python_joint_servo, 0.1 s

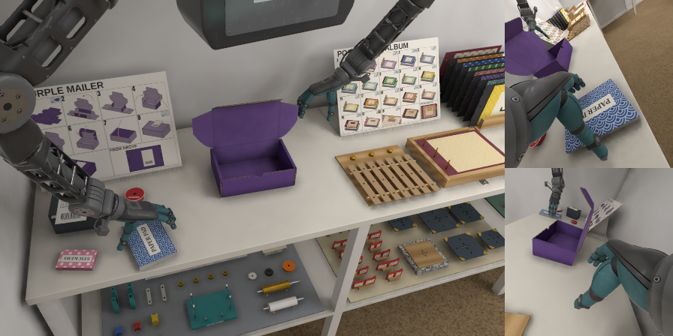R joints 1 76 -71 97 -22 31 55, 172 -317 120, -16 25 -95, 38 91 18, 83, tips 15 -2 125, 21 95 126, 4 96 126, -12 97 122. L joints -41 58 -38 89 -51 23 35, 1 317 24, 0 -3 -100, -6 100 -3, 96, tips 15 26 115, 21 -119 115, 4 -120 116, -12 -119 114. Torso joints 765. Base. Camera -752 426 908, 66 -36 -66, -46 -89 3
right.servo_j([0.024, 1.325, -1.234, 1.684, -0.381, 0.534, 0.955])
right.gripper.move(0.083)
right.move_thumb(0.015, -0.002, 0.125)
right.move_index(0.021, 0.095, 0.126)
right.move_middle(0.004, 0.096, 0.126)
right.move_ring(-0.012, 0.097, 0.122)
left.servo_j([-0.713, 1.015, -0.672, 1.559, -0.894, 0.397, 0.619])
left.gripper.move(0.096)
left.move_thumb(0.015, 0.026, 0.115)
left.move_index(0.021, -0.119, 0.115)
left.move_middle(0.004, -0.120, 0.116)
left.move_ring(-0.012, -0.119, 0.114)
torso.move(0.765)
base.move(0.000, 0.000, 0.000)

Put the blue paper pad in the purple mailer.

right.servo_j([0.024, 1.324, -1.234, 1.683, -0.381, 0.535, 0.955])
left.servo_j([-0.680, 0.977, -0.684, 1.502, -0.905, 0.418, 0.609])
left.move_thumb(0.015, 0.026, 0.114)
left.move_index(0.021, -0.118, 0.117)
left.move_middle(0.004, -0.119, 0.119)
left.move_ring(-0.012, -0.118, 0.114)
